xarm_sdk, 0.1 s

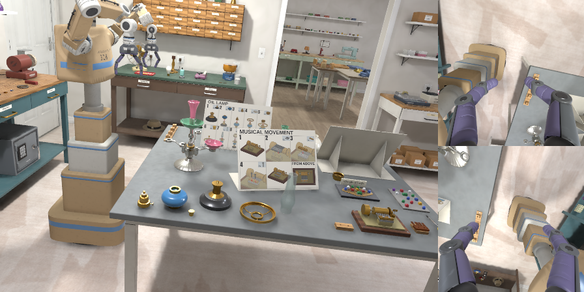R 303 -275 432, 0 1 -100, -97 -23 0, 112, tips 0 -65 146, 0 64 147. L 302 285 392, 0 1 -100, 98 22 0, 45, tips 0 31 146, 0 -30 147. Base. Camera 795 -2069 766, 1 93 -36, 99 3 10
right.set_servo_cartesian([303.3, -274.6, 431.9, -179.8, 0.3, -76.7])
right.set_gripper_position(757)
right.move_thumb(0.0, -64.6, 146.2)
right.move_index(0.0, 64.3, 146.8)
left.set_servo_cartesian([301.8, 285.4, 391.9, -180.0, -0.5, 102.7])
left.set_gripper_position(306)
left.move_thumb(0.0, 31.5, 146.0)
left.move_index(0.0, -30.5, 146.6)
base.move(0.0, 0.0, 0.0)

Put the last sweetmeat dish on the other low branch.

right.set_servo_cartesian([304.5, -275.8, 431.3, -179.9, 0.4, -76.7])
right.set_gripper_position(756)
right.move_thumb(0.0, -65.1, 145.6)
right.move_index(0.0, 64.9, 146.7)
left.set_servo_cartesian([302.9, 284.2, 391.9, -180.0, -0.5, 102.7])
left.set_gripper_position(310)
left.move_thumb(0.0, 31.8, 145.7)
left.move_index(0.0, -30.6, 146.6)
base.move(-12.5, 56.8, -4.3)
